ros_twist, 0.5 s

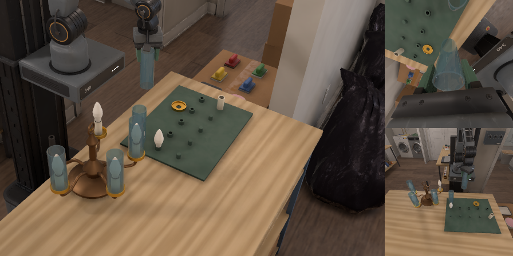R 379 47 302, 1 1 -100, -74 -67 -1, 51. Base. Camera 1190 -1239 1259, -33 69 -64, 87 49 9

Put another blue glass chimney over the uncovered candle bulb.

twist: {linear: {x: -0.036, y: -0.212, z: 0.095}, angular: {x: 0.00, y: 0.00, z: 0.18}}
gripper: {position: 0.047}
cmd_vel: {linear: {x: 0.000, y: 0.000}, angular: {z: 0.000}}
